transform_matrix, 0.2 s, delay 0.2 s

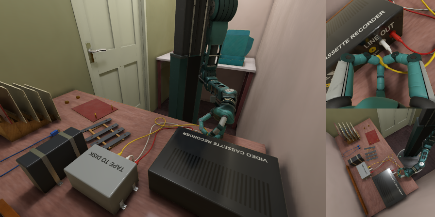R 366 -299 45, 15 -81 -57, -67 34 -66, 10, tips 0 -12 135, 13 7 135, -12 7 135. Base. Camera 640 -678 438, -72 46 -52, 53 85 1
matrix: -0.724 -0.673 0.152 0.366 -0.483 0.337 -0.808 -0.299 0.492 -0.658 -0.569 0.045; gripper: 0.010; thumb: 0.000 -0.012 0.135; index: 0.013 0.007 0.135; middle: -0.012 0.007 0.135
base: 0.000 0.000 0.000

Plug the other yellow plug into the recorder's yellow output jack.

matrix: -0.737 -0.674 0.050 0.365 -0.421 0.400 -0.814 -0.300 0.528 -0.621 -0.579 0.040; gripper: 0.000; index: 0.001 0.004 0.126; middle: 0.001 0.005 0.126
